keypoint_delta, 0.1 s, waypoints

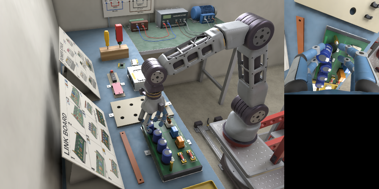R 46 649 625, 2 100 -3, 80 0 59, 32, tips 21 -23 146, 18 25 147, -18 24 146, -18 -31 147. Base. Camera 715, 0 62 79, 100 0 0

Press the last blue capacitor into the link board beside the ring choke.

R499503498505500504499498498t496501500i500492497m500493498r500510497 B500500500
